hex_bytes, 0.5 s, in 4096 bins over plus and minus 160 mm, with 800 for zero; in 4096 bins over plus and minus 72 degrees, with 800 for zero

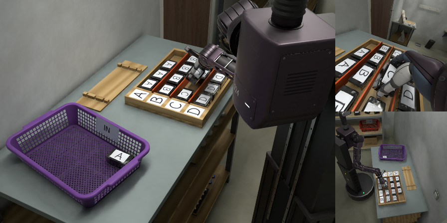R 116 821 1341, -40 88 23, 45 -3 89, 79, tips 14 -9 104, 18 83 106, 3 82 105, -10 82 102, -23 80 90. Base. Camera 924, 0 61 79, 100 -1 0

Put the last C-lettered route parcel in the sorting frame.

80D7E681180080080033D7ED7FF801800800800800800800800800800800800800800800800
